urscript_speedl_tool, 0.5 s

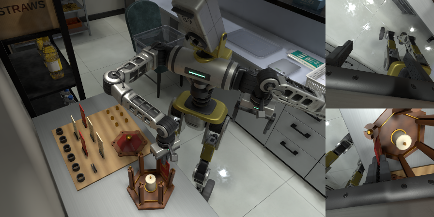R 31 833 563, 0 100 0, -83 0 -55, 3. L 349 656 612, 0 100 0, -88 0 48, 110. Base. Camera 1010, 2 69 72, 100 -3 0

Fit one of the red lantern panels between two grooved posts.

speedl(in_tool([0.000, -0.001, 0.027, 0.00, 0.00, 0.00]), a=5) # right
rq_move(213) # right
speedl(in_tool([0.000, 0.000, 0.000, 0.00, 0.00, 0.00]), a=5) # left
rq_move(0) # left
set_base([0.000, 0.000, 0.000])
